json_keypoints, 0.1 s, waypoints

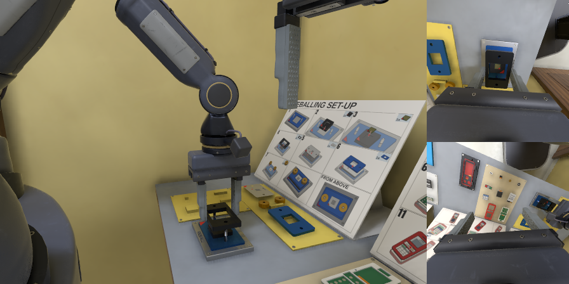R 336 -335 1078, 0 0 -100, 0 100 0, 110. L 424 -78 859, 0 1 -100, -91 41 0, 55. Base. Camera 125 -402 1078, 65 74 -18, 75 -67 -2
{"right": {"points": [335.9, -335.1, 1197.8, 335.6, -399.9, 1077.7, 335.7, -269.9, 1077.8]}, "left": {"points": [424.2, -78.9, 978.8, 389.8, -62.4, 858.9, 458.4, -93.7, 858.6]}, "base": [0.0, 0.0, 0.000]}

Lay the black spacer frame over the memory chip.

{"right": {"points": [335.6, -334.4, 1197.9, 335.5, -399.4, 1077.9, 335.6, -269.4, 1078.0]}, "left": {"points": [424.3, -78.7, 973.4, 393.0, -63.3, 853.5, 456.0, -92.2, 853.3]}}
